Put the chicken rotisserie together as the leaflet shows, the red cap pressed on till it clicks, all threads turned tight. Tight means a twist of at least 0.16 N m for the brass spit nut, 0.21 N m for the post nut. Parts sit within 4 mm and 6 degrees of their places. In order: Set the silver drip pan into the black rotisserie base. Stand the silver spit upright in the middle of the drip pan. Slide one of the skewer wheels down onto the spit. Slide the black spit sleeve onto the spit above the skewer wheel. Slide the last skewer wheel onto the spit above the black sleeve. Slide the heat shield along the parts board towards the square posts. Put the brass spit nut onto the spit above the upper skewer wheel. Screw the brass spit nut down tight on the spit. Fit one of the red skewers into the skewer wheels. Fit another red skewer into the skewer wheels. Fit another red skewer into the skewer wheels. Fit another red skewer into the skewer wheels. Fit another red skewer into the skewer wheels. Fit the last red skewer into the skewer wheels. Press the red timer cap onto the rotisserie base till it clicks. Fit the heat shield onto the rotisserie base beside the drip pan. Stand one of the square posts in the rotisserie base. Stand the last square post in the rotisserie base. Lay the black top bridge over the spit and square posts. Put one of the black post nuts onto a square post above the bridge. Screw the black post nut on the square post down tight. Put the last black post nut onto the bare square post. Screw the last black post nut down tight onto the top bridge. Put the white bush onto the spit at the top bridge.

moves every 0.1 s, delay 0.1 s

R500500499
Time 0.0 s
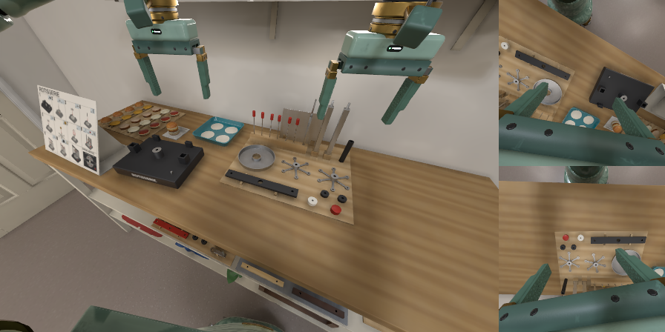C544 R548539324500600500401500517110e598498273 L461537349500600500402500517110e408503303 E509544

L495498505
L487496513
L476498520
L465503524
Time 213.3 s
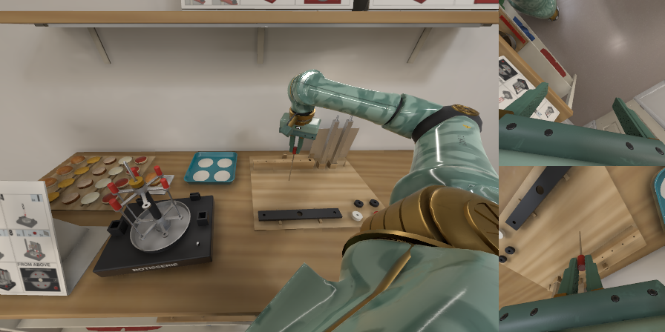C540 R537583370507598517409500540012e597539326 L318548212500600500423500436110e376521178 E460540

R470503470499481500500
R470501471499482501500e490493508 Le500501500
R470500471499482501500e487492509
R469497471499482500500e485492511
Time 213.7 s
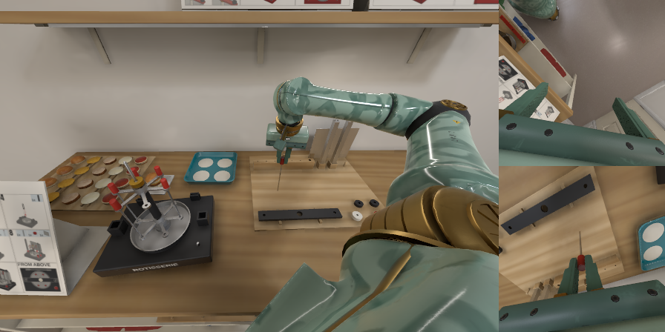C540 R524584358502598518401500514012e593537329 L318548212500600500423500436110e376521178 E460540

R469496471499482500500e481491512
R469494472499482500500
R470492472499482500500
R470490473499482501500
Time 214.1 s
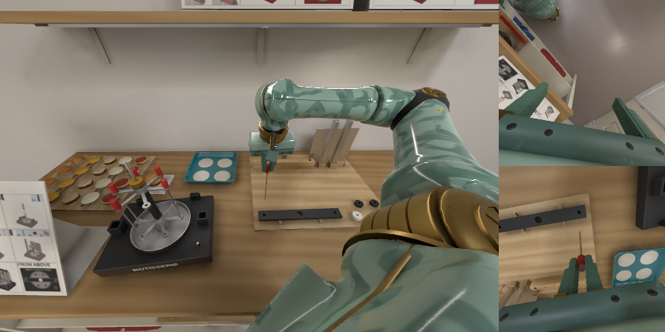C540 R511582345499599517401501487012e585533334 L318548212500600500423500436110e376522178 E460540

R470488474500482501500
R470487474500482500500
R470485474499482500500
R471483475499482500500
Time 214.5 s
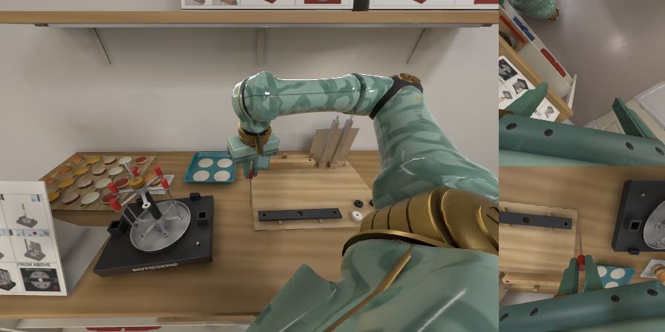C540 R497577334494599515408501461012e573528340 L318548212500600500423500436110e376522178 E460540

R471482476500482500500
R472480477500482501500
R472479478499482501500
R472477479499482500500
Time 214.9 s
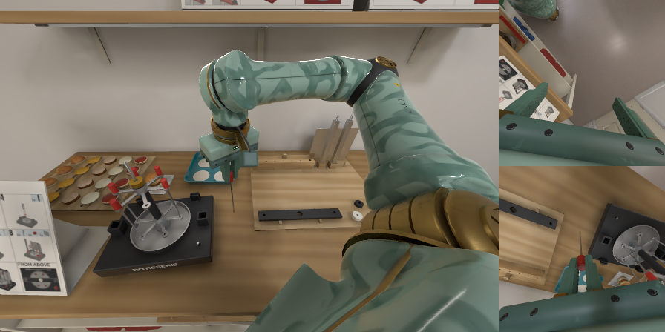C540 R485569324490599513422500438012e560521343 L318548212500600500423500436110e376522178 E460540

R471476480500483500500
R469472480500488500500
R467467479500493500500
R465465480
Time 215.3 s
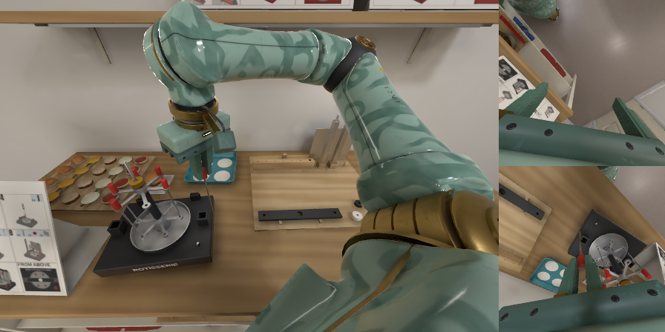C540 R472558315489599510437501422012e545514342 L318548212500600500423500436110e376522178 E460540

R464464483500499501500
R462464487
R461465490
R462472495
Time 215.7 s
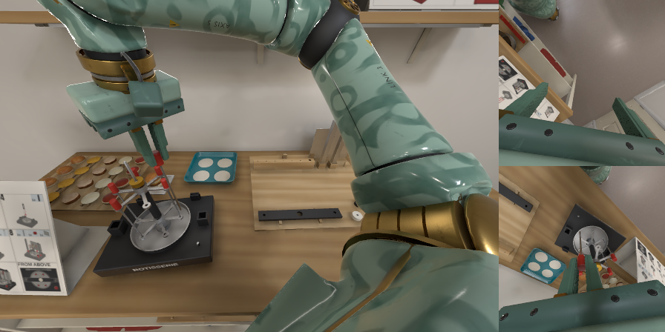C540 R455543309489599510438501421012e529502335 L318548212500600500423500436110e376522178 E460540

R464480501
R472490505
R480497505
R490501504
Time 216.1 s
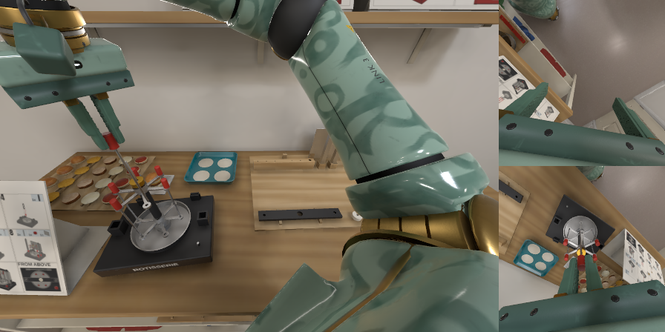C539 R442535309488599510438500421012e516497327 L318548212500600500423500436110e376522178 E460540

hold
hold
hold
hold
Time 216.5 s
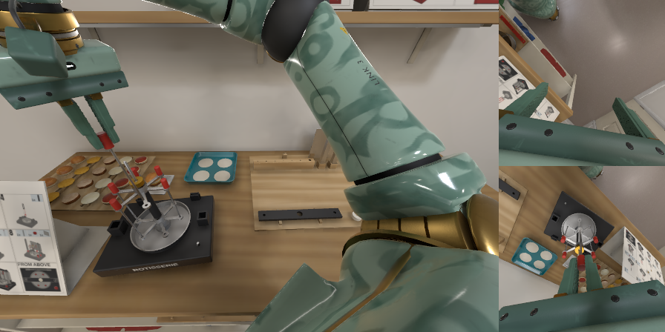C540 R440536310488599510438500421012e514498326 L318548212500600500423500436110e376522178 E460540

hold
R501505500
R501510500499500500500
R500511500
R500509499e498509505
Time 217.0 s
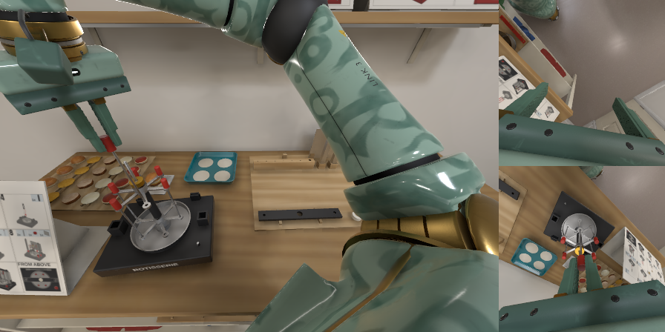C539 R440538310488599510438500421012e514499327 L318548212500600500423500436110e376522178 E460540

R501505499
hold
hold
hold
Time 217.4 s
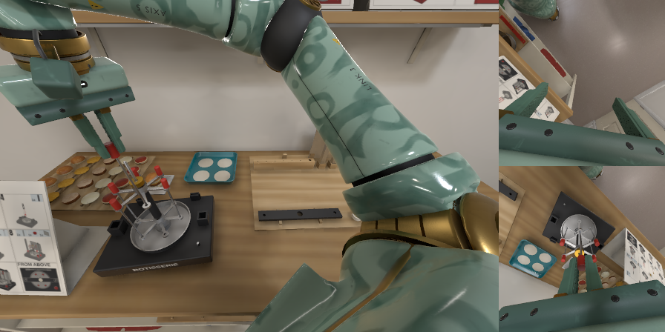C540 R440540310488599509438500421012e513501329 L318548212500600500423500436110e376522178 E460540

R500510500
R500521500
R500530500
R500536500
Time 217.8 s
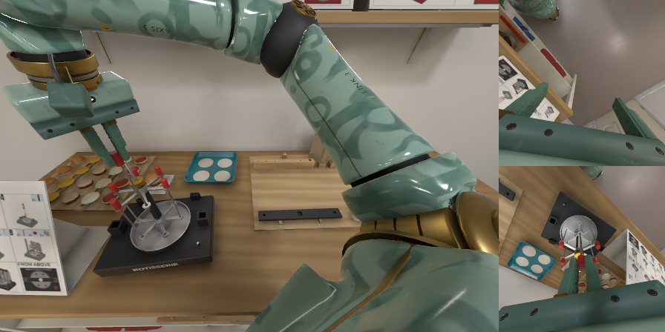C540 R440546310488599509438500421012e513504330 L318548212500600500423500436110e376521178 E460540

R501539500
R501539500
R501535500
R501529499
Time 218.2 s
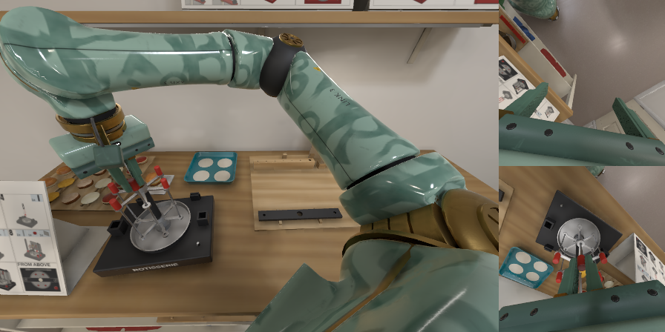C540 R440563310488599509438500421012e513513334 L318548212500600500423500436110e376521178 E460540

R501522500
R500516500
R501512500
R501510499e499511503
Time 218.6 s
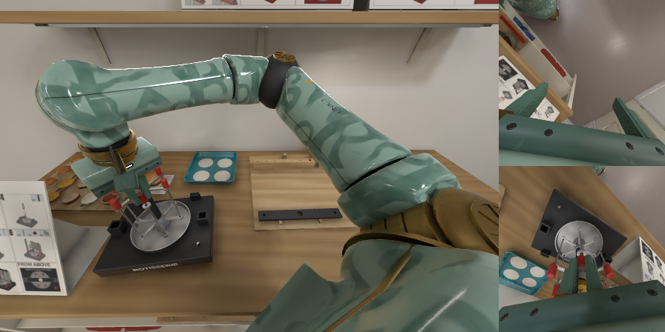C540 R440572310488599509438499421012e512519336 L318548212500600500423500436110e376521178 E460540

R501506500e500507502
R501502500e499502500
hold
hold
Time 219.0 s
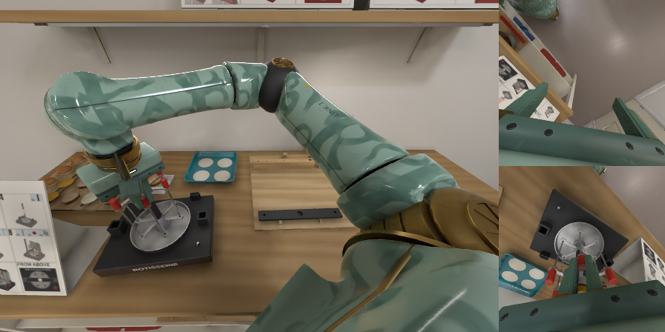C540 R440574310488599509438500421012e512521337 L318547212500600500423500436110e376521178 E460540

hold
R500499499500500500516
hold
R501500500
hold
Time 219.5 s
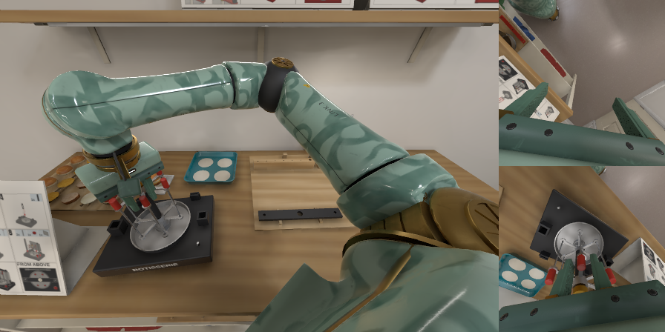C540 R440574310488599509438500421028e512521337 L318547212500600500423500436110e376521178 E460540

R501498500
R502489499
R503479498
R508476500
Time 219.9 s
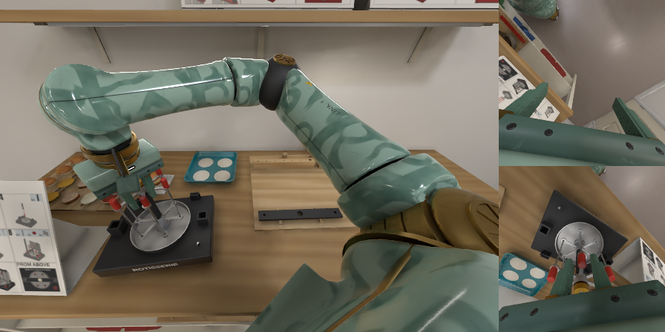C540 R440571309488599509438499421028e512520337 L318547212500600500423500436110e376521178 E460540

R515479504
R527488510
R536498515
R543508517
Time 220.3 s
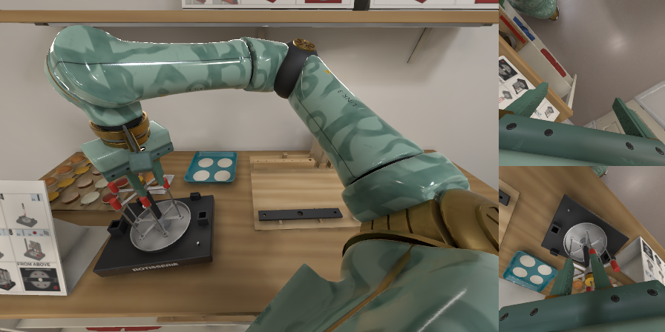C539 R449564312488599509438499421028e519514338 L318547212500600500423500436110e376521178 E460540

R545514517
R541517516e541518512
R535516514
R526513511
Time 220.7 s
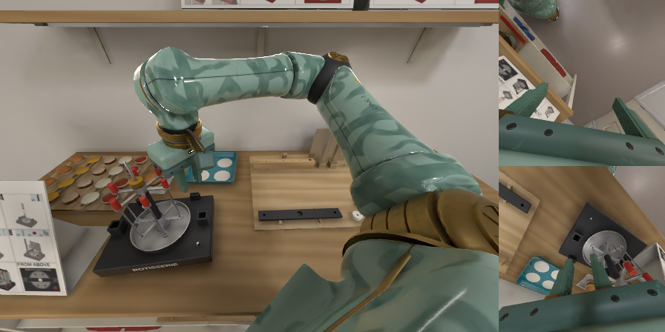C540 R466570319487599509438499421028e537520343 L318547212500600500423500436110e376521178 E460540

R518509507
R509504503
hold
hold
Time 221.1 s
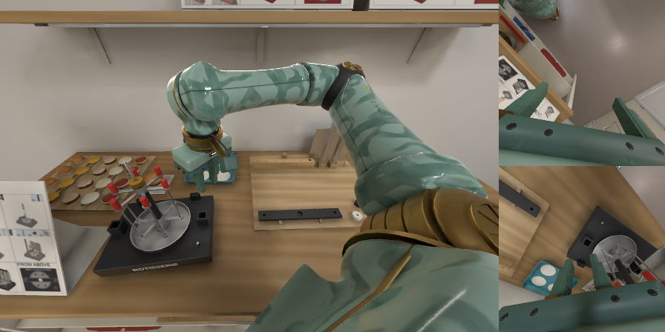C540 R473574322488599509438499421028e546524345 L318548212500600500423500436110e376521178 E460540

hold
hold
B498499500
B495497500
B493496500
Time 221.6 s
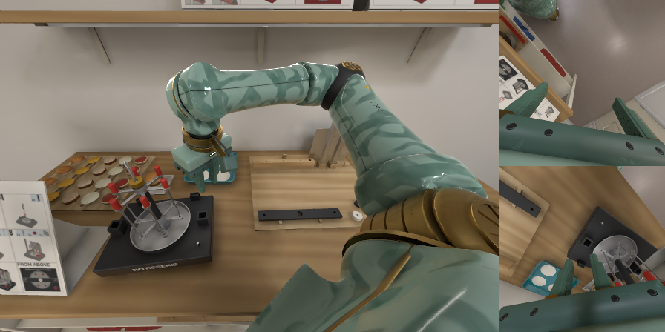C540 R473574322488599509438500421028e547523345 L318548212500600500423500436110e376521178 E460540

B493495500
B493495500
B493495500
B494496500
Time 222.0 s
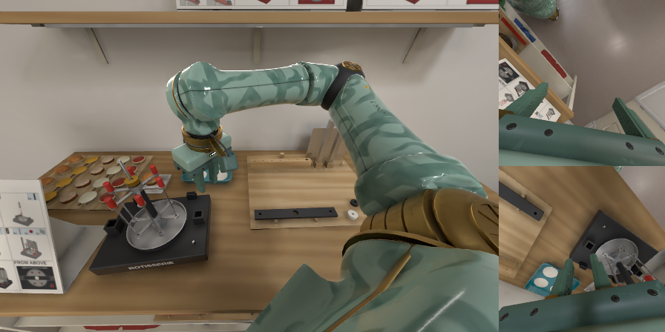C539 R473573322488599509438500421028e546523345 L318547212500600500423500436110e376521178 E460540

hold
hold
hold
B499500500
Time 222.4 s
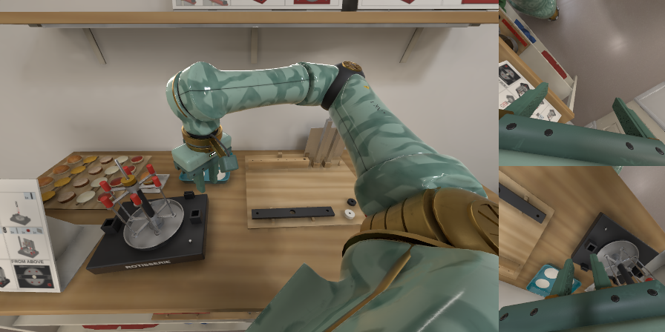C539 R472573322488599509438500421028e546524345 L318547212500600500423500436110e376521178 E460540

hold
B499499500
B499498501
B498498501
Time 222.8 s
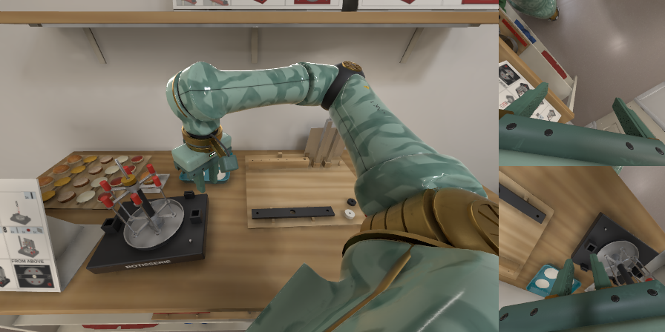C539 R473573322488599509438500421028e546524345 L318547212500600500423500436110e376521178 E460540

B498499500
B497499499
B497498500
B497498500
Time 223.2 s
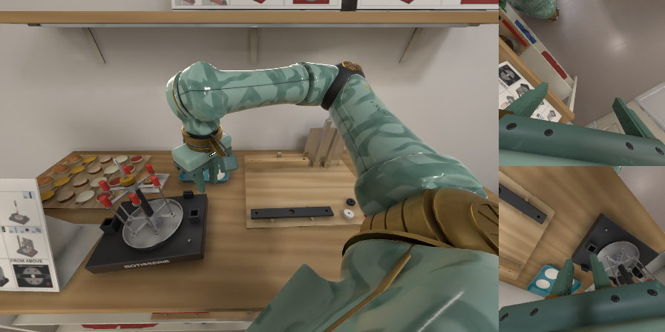C540 R473574322488599509438500421028e546524345 L318548212500600500423500436110e376521178 E460540

B497498500
B497498500
B497498500
B496498500
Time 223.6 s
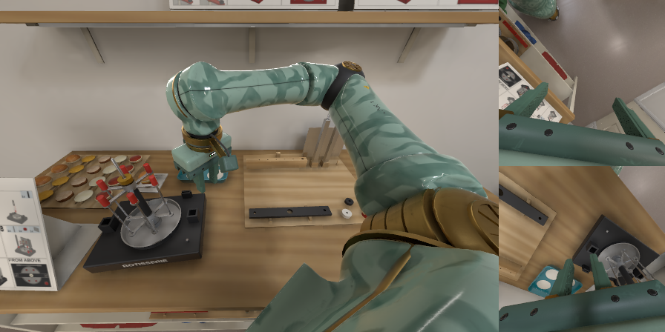C540 R473574322488599509438500421028e546523345 L318548212500600500423500436110e376521178 E460540

B496497500
B496497500
B496497500
B496497500
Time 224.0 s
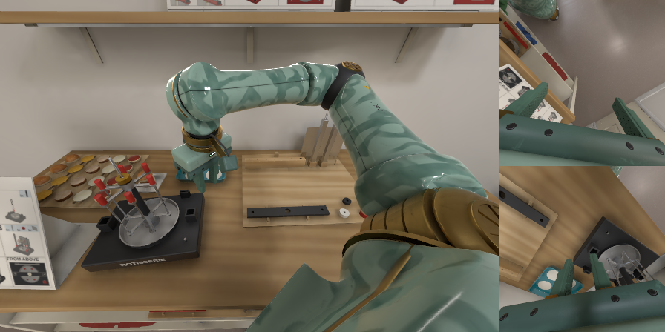C540 R473573322488599509438500421028e546524345 L318548212500600500423500436110e376521178 E460540

B496497501
B495498501
B495497500
B495497500
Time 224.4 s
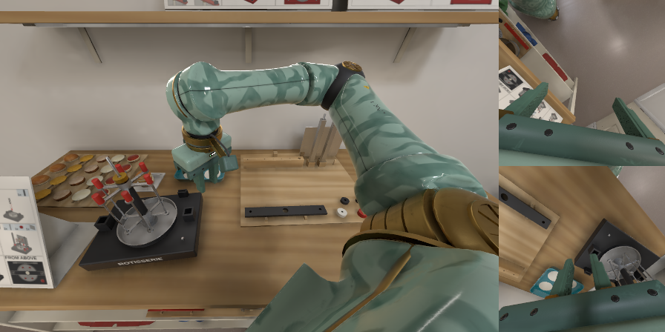C540 R473574322488599509438500421028e546523345 L318548212500600500423500436110e376521178 E460540

B496497500
B496497500
B495497500
B495497500
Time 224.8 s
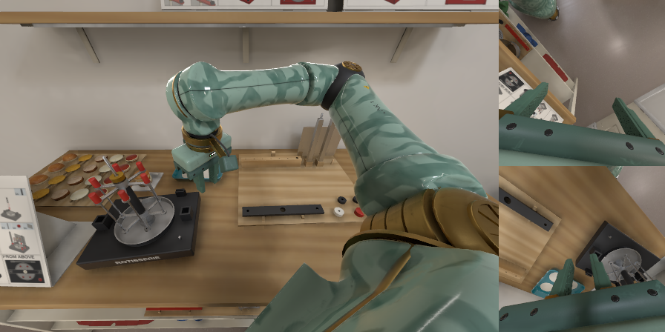C540 R473574322488599509438500421028e546524345 L318548212500600500423500436110e376521178 E460540

B496497500
B496497500
B495497500
B496497500
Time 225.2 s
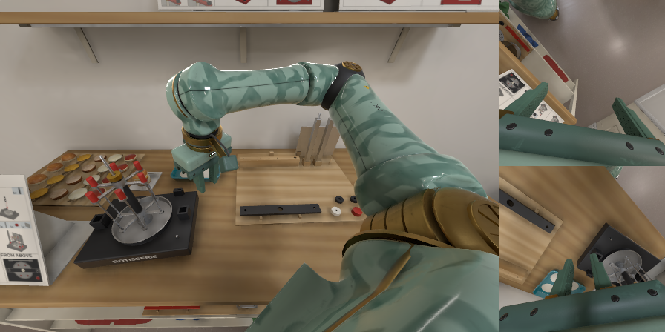C540 R473574322488599509438500421028e546524345 L318548212500600500423500436110e376521178 E460540

B496498500
B496498500
B496498500
B497497500
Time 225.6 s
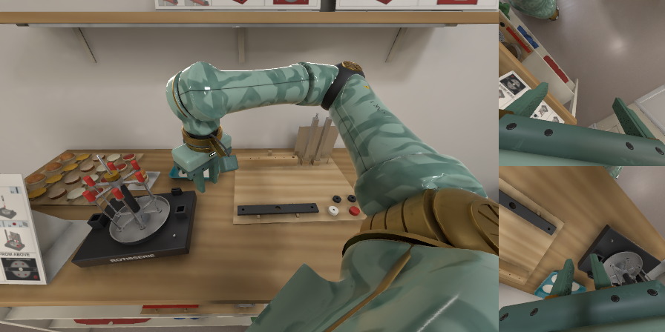C540 R473574322488599509438500421028e546524345 L318548212500600500423500436110e376521178 E460540

B497498500
B497498500
B497498500
B497498500
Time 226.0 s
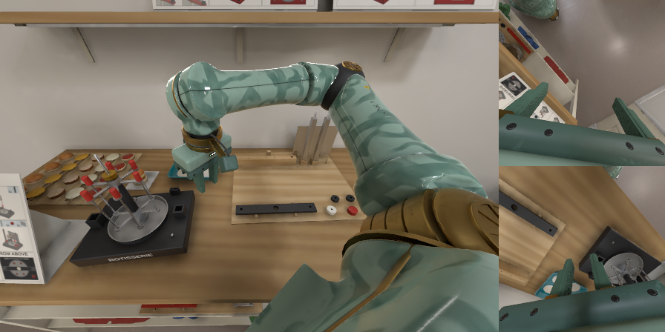C540 R473574322488599509438500421028e546523345 L318548212500600500423500436110e376521178 E460540

hold
B498499500
hold
B498499500
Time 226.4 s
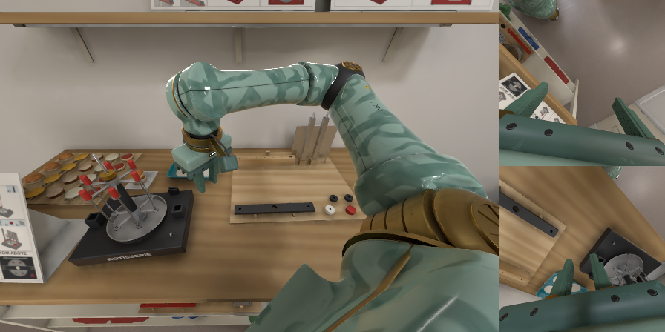C540 R473574322488599509438500421028e546524345 L318548212500600500423500436110e376521178 E460540

hold
hold
hold
B499499500
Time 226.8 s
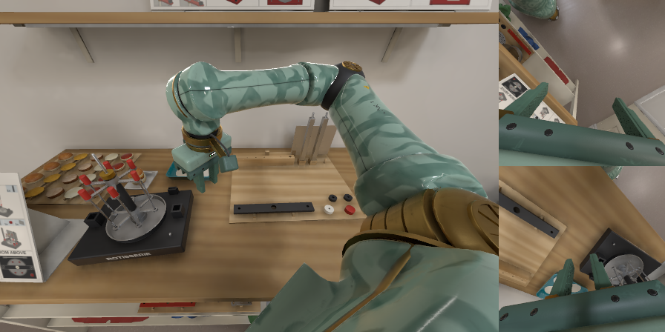C539 R473573322488599509438500421028e546524345 L318547212500600500423500436110e376521178 E460540

B493495501
B483488501
B472482501
B464477500
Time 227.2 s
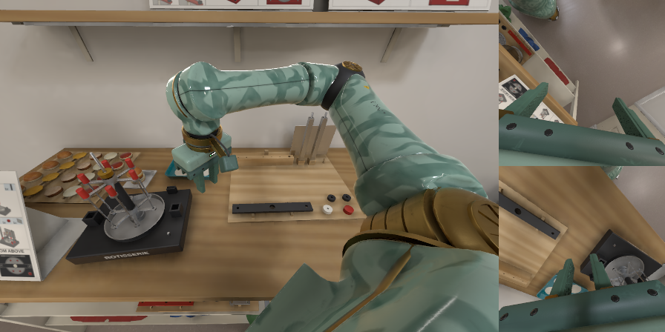C540 R473574322488599509438500421028e548523344 L318548212500600500423500436110e377521178 E460540

B459473501
B457472501
B458473501
B462475500
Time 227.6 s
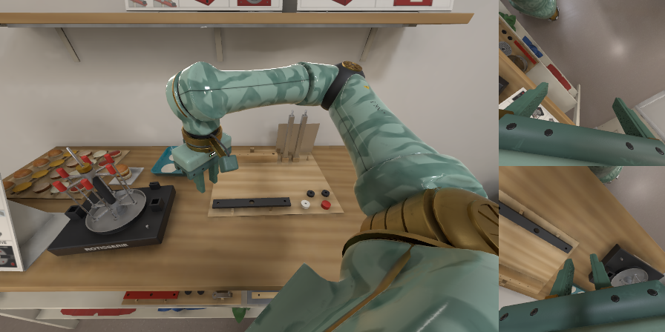C540 R473574322488599509438500421028e546523345 L318548212500600500423500436110e376521178 E460540

B468479501
B477485501
B488492500
hold
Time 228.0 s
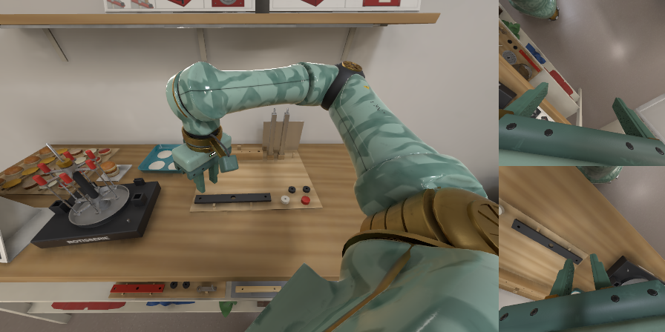C539 R472573322487599509438499421028e545524345 L318547212499600500423500436110e375522178 E460540

hold
hold
hold
hold
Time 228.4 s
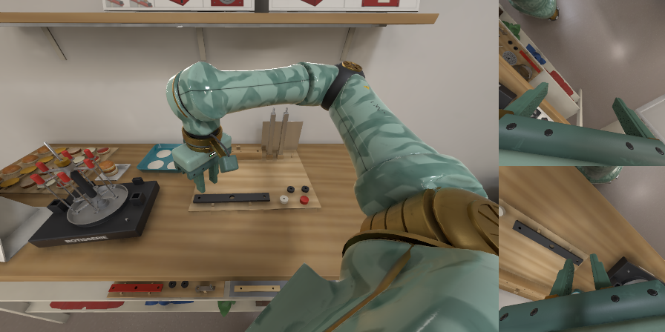C540 R473574322488599509438500421028e547523345 L318548212500600500423500436110e377521178 E460540

E510496
E532487
E554478
E562475
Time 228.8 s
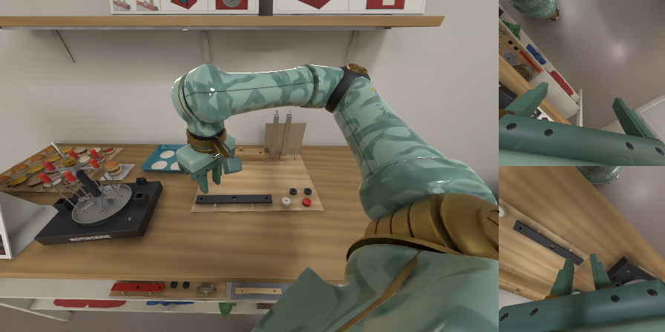C539 R476574323488599510435500424028e551524342 L318548219500600500421500439110e374522183 E462539

E548481
hold
hold
hold
